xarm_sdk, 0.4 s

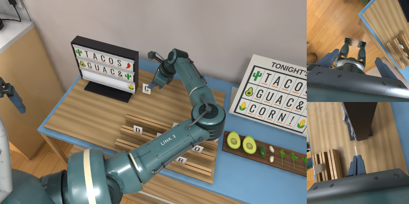R 473 -490 148, 25 37 -90, 82 -57 -1, 1. L 289 -7 379, 0 0 -100, 0 -100 0, 110. Base. Camera -98 -272 832, 56 -23 -80, -30 -95 7
right.set_servo_cartesian([473.1, -490.1, 148.1, -179.7, -26.5, 54.8])
right.set_gripper_position(10)
left.set_servo_cartesian([289.2, -6.9, 378.8, 179.9, 0.0, 0.1])
left.set_gripper_position(850)
base.move(0.0, 0.0, 0.0)

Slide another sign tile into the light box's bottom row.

right.set_servo_cartesian([481.5, -481.3, 140.1, -180.1, -26.8, 55.0])
right.set_gripper_position(2)
left.set_servo_cartesian([288.6, -7.2, 379.5, 179.9, 0.0, 0.1])
base.move(0.1, 0.0, 0.0)
